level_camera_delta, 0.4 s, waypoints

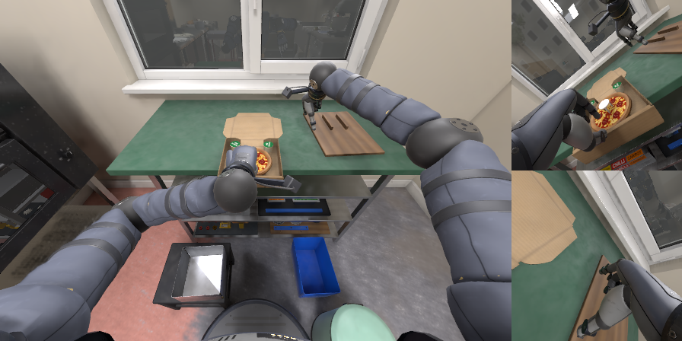R 217 350 627, 25 97 1, -6 0 100, 72, tips 15 -12 123, 15 106 124, 6 44 74, -10 40 66, -22 39 60. L -17 360 353, 0 90 43, -1 43 -90, 11, tips 15 -28 124, 15 -66 125, 7 -44 74, -10 -40 66, -21 -39 59. Base. Head 0 46. Camera 442, 0 72 70, 100 0 0

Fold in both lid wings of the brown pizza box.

R500500500500500500501t499500500i500501499m500500500r500500500l501500500 L500491500505500499499t500500500i499500500m500500500r500500500l500500500 B500500500
